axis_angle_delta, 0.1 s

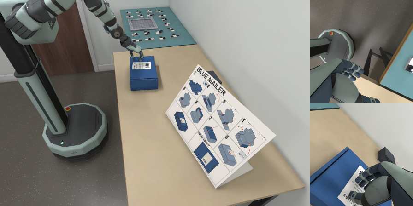R 560 -117 894, -1 7 -100, 98 -18 -2, 20, tips 13 23 104, 18 56 105, 4 55 105, -10 56 102. L 450 275 921, 78 -31 -55, 58 0 82, 60, tips 12 -3 105, 18 -76 105, 3 -75 106, -11 -76 102. Base. Camera 468 -1111 1511, 14 69 -71, 98 -20 1

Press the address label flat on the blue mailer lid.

right position: -0.1 0.3 -1.8; rotation: 0.98 0.04 0.18 0.7; gripper: 2.0; thumb: 0.0 0.0 -0.1; index: 0.0 -0.1 -0.1; middle: 0.0 0.0 0.0; ring: 0.0 0.0 0.0
left rotation: 0.57 -0.82 0.07 0.1; thumb: 0.0 0.0 0.0; index: 0.0 0.0 0.0; middle: 0.0 0.0 0.0; ring: 0.0 0.0 0.0
base: 0.0 0.0 0.0
